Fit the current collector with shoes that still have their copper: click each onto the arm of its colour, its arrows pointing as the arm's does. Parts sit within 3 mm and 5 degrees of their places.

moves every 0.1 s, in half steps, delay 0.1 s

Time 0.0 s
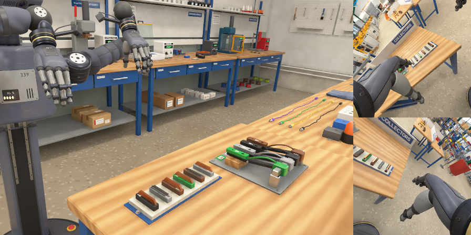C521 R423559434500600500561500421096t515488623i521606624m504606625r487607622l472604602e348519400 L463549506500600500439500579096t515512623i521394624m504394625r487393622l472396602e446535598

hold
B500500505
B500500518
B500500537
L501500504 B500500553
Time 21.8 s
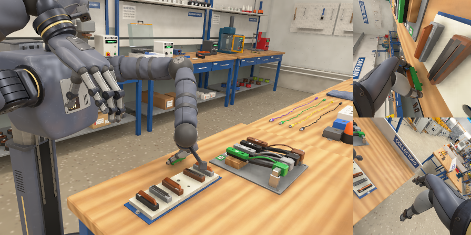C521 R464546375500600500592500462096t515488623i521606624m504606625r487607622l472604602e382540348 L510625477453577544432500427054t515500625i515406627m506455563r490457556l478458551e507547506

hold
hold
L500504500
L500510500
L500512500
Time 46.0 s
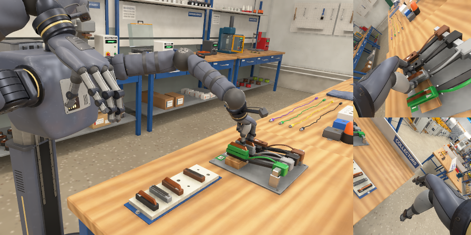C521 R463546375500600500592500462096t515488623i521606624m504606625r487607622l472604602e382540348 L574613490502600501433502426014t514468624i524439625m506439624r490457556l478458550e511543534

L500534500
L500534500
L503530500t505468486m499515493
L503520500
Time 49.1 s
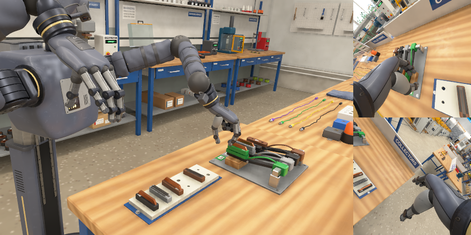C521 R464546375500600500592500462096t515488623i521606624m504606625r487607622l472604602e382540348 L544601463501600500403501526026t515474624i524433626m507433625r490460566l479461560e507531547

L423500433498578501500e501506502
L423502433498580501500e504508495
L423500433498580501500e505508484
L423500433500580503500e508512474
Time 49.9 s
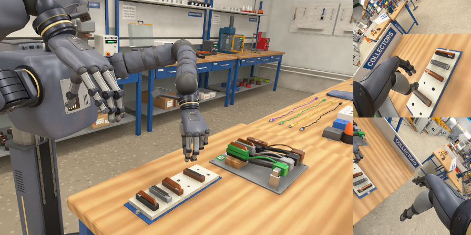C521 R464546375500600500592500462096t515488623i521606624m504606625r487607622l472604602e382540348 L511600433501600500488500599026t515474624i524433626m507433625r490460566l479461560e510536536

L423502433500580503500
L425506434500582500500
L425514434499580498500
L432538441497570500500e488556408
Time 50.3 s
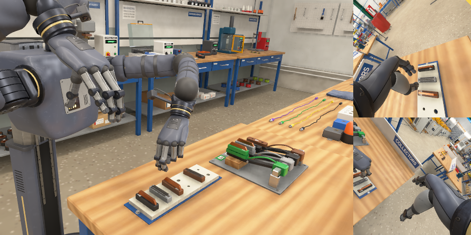C521 R464546375500600500592500462096t515488623i521606624m504606625r487607622l472604602e382540348 L495602419500600500545500589026t515474624i524433626m507433625r490460566l479461560e511549518

L445558451500558500500
L469560473500534500500
L488550491
L501528502499502498500
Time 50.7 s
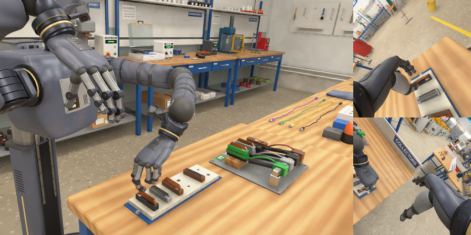C521 R464547375500600500592500462096t515488623i521606624m504606625r487607622l472604602e382539348 L487614412500600500568500573026t515474624i524433626m507433625r490460566l479461560e508559506

hold
hold
hold
hold
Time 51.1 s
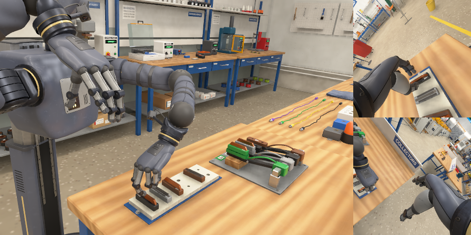C521 R464546375500600500592500462096t515488623i521606624m504606625r487607622l472604602e382539348 L487615412500600500568500573026t515474624i524433626m507433625r490460566l479461560e508560506

hold
L498518501
L498536501
L500540500
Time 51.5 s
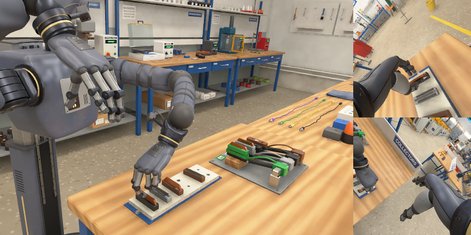C521 R464546375500600500592500462096t515488623i521606624m504606625r487607622l472604602e382539348 L487618412500600500568500573026t515474624i524433626m507433625r490460566l479461560e508562506

L502532499
L500522500
L498514501e500500500
hold
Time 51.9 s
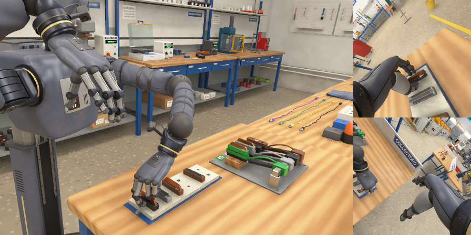C521 R464546375500600500592500462096t515488623i521606624m504606625r487607622l472604602e382540348 L487624412500600500568500573026t515474624i524433626m507433625r490460566l479461560e508565505

hold
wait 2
Lt500496500i500505500m500505500
hold
Lt500496500i500506500m500505500
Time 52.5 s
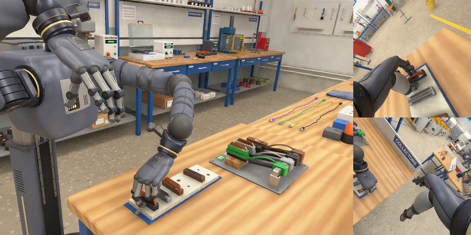C521 R464546375500600500592500462096t515488623i521606624m504606625r487607622l472604602e382540348 L487624412500600500568500573022t515472624i524435626m507435625r490460566l479461560e508564505

Lt500496500i500506500m500505500
Lt500501500i500501500m500501500
Lt501492498i499504498m499503498r500500499l500500499
Lt501483495i499507497m499506497r500500497l500500497
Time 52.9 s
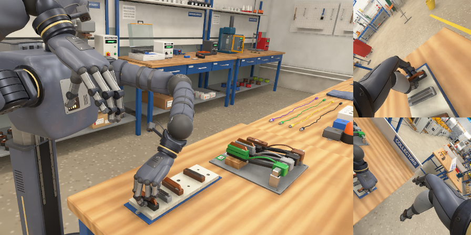C521 R464546375500600500592500462096t515488623i521606624m504606625r487607622l472604602e382540348 L487624412500600500568500573018t515471625i524438626m507438626r490460566l479461560e508564505

Lt502478493i498510497m499509496
L500490500t502480493i498510497r500500497l501500497
L500474500t502480493i498511496m500510496r500500497l501499498
L500448500l501499498
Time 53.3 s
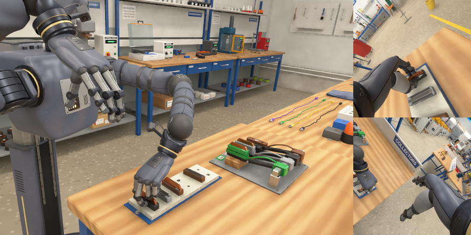C521 R464546375500600500592500462096t515488623i521606624m504606625r487607622l472604602e382540348 L487623412500600500568500573015t515468624i523439626m506439625r490460562l479461556e508563506

L501418502500498500500r500500497l500500498
L514404515501484502500e509444528
L538408536500464503500r500499497l500500498e516434561
L562434558498444501500e518434592
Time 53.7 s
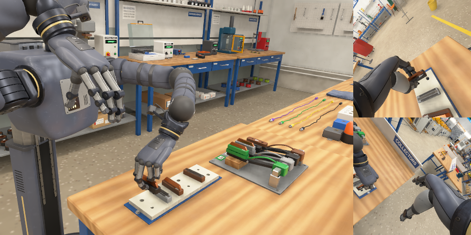C521 R464546375500600500592500462096t515488623i521606624m504606625r487607622l472604602e382540348 L490605414500600500562500579015t515469624i523439625m507439625r490460559l479460554e510552512

L577468572500430500500e512440604
L583492575501422502500r499499499l500499498
L584498574500420500500
L581500574500422500500
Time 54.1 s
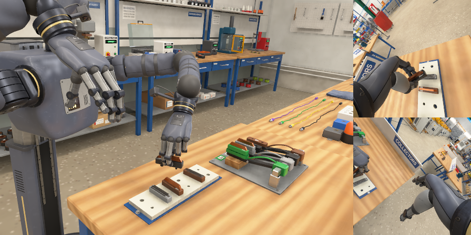C521 R464546375500600500592500462096t515488623i521606624m504606625r487607622l472604602e382540348 L506599429500600500514500599015t515469624i523439625m507439625r490459557l479459552e511540534

L581498574500422500500r500499499l500499499
L583498575500420500500e482460559
L584500577498420501500e482466549
L583500575498420501500
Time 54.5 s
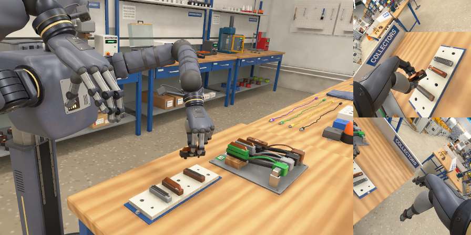C521 R464546375500600500592500462096t515488623i521606624m504606625r487607622l472604602e382540348 L524599446500600499457501590015t515469624i523439625m507439625r490458556l478458551e507532548

L583500575501420502500
L584500574503420500500
L584500574502420499500e496492508
L584500574502420499500e497492500
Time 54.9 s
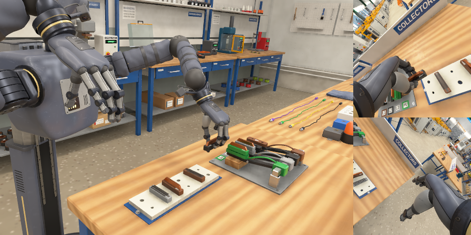C521 R464546375500600500592500462096t515488623i521606624m504606625r487607622l472604602e382540348 L542599462500600499414501551015t515469624i523439625m507439625r490458556l478458551e505531553

L585498576500420500500e500494493
L585500576500420500500
L584500574502420499500
L581502574503420500500
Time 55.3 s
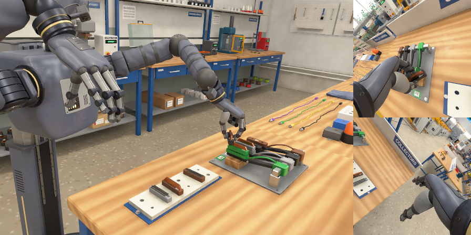C521 R464546375500600500592500462096t515488623i521606624m504606625r487607622l472604602e382540348 L560599479502600498400501495015t515469624i523439625m507439625r490458556l478458551e506531551

L581500574501420502500e511508459
L579508571500422500500e514516452
L574520564502428499500e516528445
L555534549503446500500e514534452
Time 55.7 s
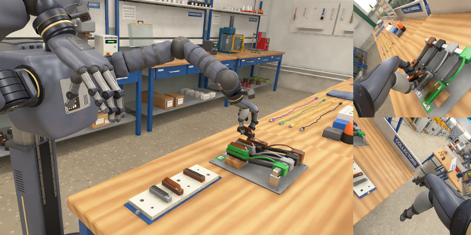C521 R464546375500600500592500462096t515488623i521606624m504606625r487607622l472604602e382540348 L577600495502600499420501441015t515469624i523439625m507439625r490458556l478458551e509535542

L528540524500472500500
L508532507
L498514501
hold
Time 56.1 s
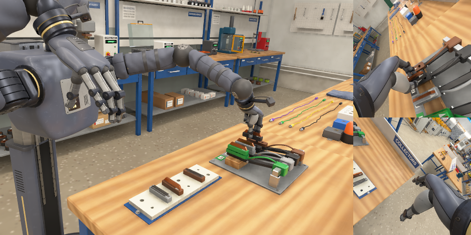C521 R464546375500600500592500462096t515488623i521606624m504606625r487607622l472604602e382540348 L583607500502600500432501427015t515469624i523439625m507439625r490458556l478458551e510539538

hold
hold
hold
L502508499501498502500
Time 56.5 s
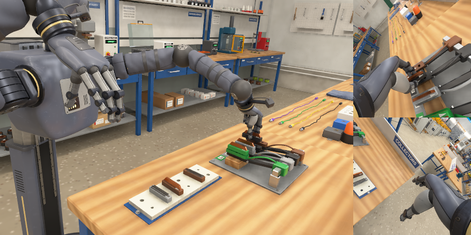C521 R464546375500600500592500462096t515488623i521606624m504606625r487607622l472604602e382540348 L583607500502600500432502427015t515469624i523439625m507439625r490458556l478458551e510539539

L503514498502498503500
L500516497
L502512499501500502500
L500512500
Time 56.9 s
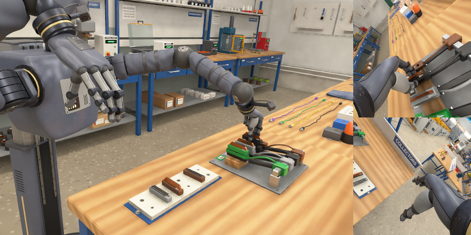C521 R464546375500600500592500462096t515488623i521606624m504606625r487607622l472604602e382540348 L583610499501600501432501426015t515469624i523439625m507439625r490458556l478458551e511541536

L498510501
hold
hold
L500500500
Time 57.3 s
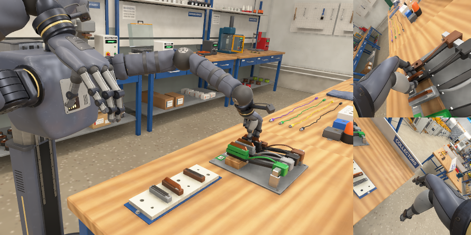C521 R464546375500600500592500462096t515488623i521606624m504606625r487607622l472604602e382540348 L583612500500600502432501426015t515469624i523439625m507439625r490458556l478458551e511542536

hold
L500500500t503476491i498512496m499512495r500499500
L500510500t504468486i498516494m499516493
L500520500t504467485i498517493m499516492
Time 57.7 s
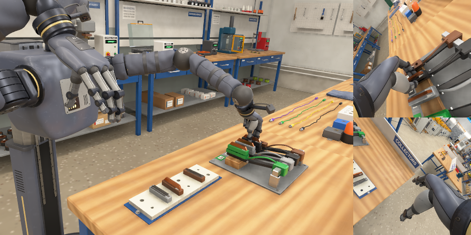C521 R464546375500600500592500462096t515488623i521606624m504606625r487607622l472604602e382540348 L583612500500600501433501426014t515468624i523439625m507439625r490457556l478458551e511543536

L500528500t504467485i497518493m499517492
L500536500m498517492
L500536500
L500534500
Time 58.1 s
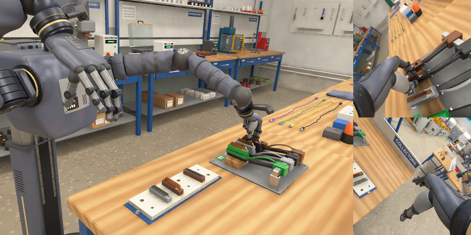C521 R462546375500600500592500462096t515488623i521606624m504606625r487607622l472604602e382540348 L583613500502600501433502426013t515468624i523439625m507439625r490457556l478458551e511544536

L500522500
L500508500
L500500500e499492498
L500494500e498488497
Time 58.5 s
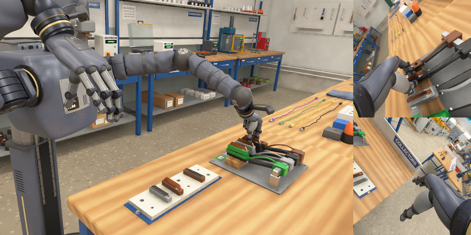C521 R463547375500600500592500462096t515488623i521606624m504606625r487607622l472604602e382540348 L583613499501600501433501426014t514468624i523439625m506439625r490457556l478458551e511543536

L500492500
hold
hold
hold
Lt502482494i499509497m499509496
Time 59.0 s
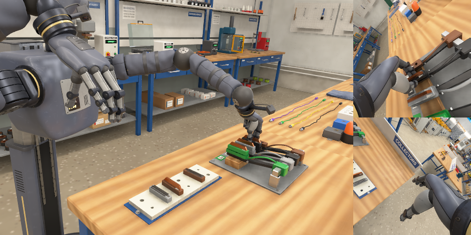C521 R464546375500600500592500462096t515488623i521606624m504606625r487607622l472604602e382540348 L583612499500600502432501426014t514468624i523439625m506439625r490457556l478458551e511542536

Lt500499500i500499500m500501500
Lt500501500i500498500m500499500
Lt500502500i500497500m500497500
Lt500503499i500497500m500496499
Lt501504500i500496500m500495500r500501502l500501501
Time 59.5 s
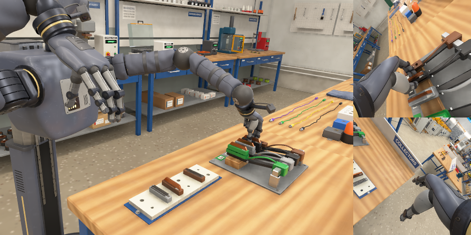C521 R464546375500600500592500462096t515488623i521606624m504606625r487607622l472604602e382540348 L583611499500600501432501426020t514471624i523436625m506436625r490457556l478458551e511542536

Lt501503500m500497500r500500504l501502505
Lr500502506l500501504
L498490501r500501503l501502504
L497466500i501500500r500503504l500501504
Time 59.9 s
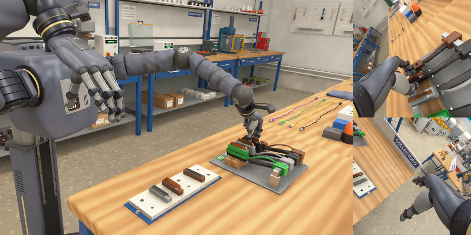C521 R464546375500600500592500462096t515488623i521606624m504606625r487607622l472604602e382540348 L583611499500600502432501426026t515474624i523433626m506433625r490459561l478460555e511541536

L479450483r500502503l501501504
L447450457r500501503
L421464432e492466486
L409482421r500499501l500500501e492470473
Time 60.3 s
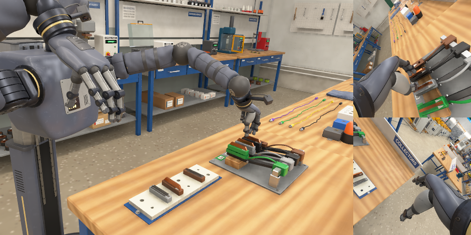C521 R464546375500600500592500462096t515488623i521606624m504606625r487607622l472604602e382540348 L573601491501600501432501426026t515474624i524433626m506433625r490460565l479461559e509535536

L406496416498500501500r500499501e493478465
L404500417e494486456
L404500417e494490449
L404500417e492492443
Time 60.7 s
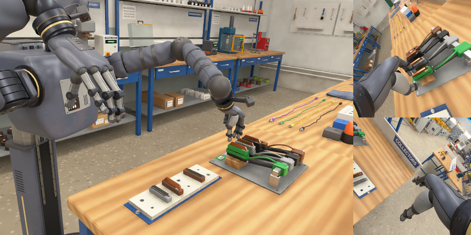C521 R464546375500600500592500462096t515488623i521606624m504606625r487607622l472604602e382540348 L553601473501600501433501426026t515474624i524433626m506433625r490460566l479461560e508531527

L404500417e490494437
L404500417e486496433
L404500417e483498428
L403502418e477500424
